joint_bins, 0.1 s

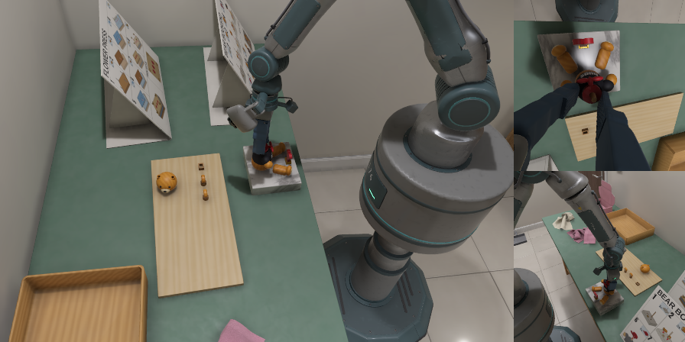R joints 14 32 121 25 29 -21, 483 -62 116, 4 20 -98, 26 94 21, 34. Torso joints 249. Base. Camera 585 723 970, -8 -63 -77, -100 6 5

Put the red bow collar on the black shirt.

128 127 128 128 128 129 116 128 128 128 128
